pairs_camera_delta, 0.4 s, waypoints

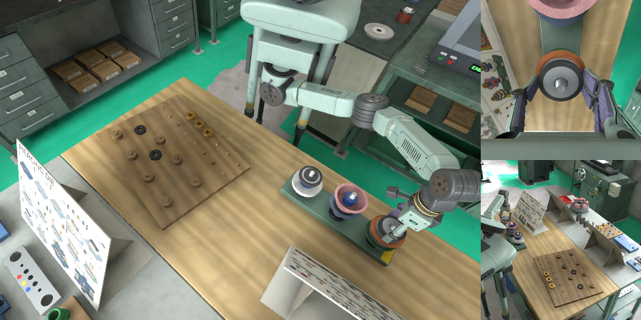R 435 191 740, -5 57 82, 64 -62 46, 73. Base. Camera 835, 5 -57 -82

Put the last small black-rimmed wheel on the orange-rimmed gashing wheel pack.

position x=+1 y=+0 z=+2 grip=-13 | base forward=+0 left=+0 turn_left=+0.0
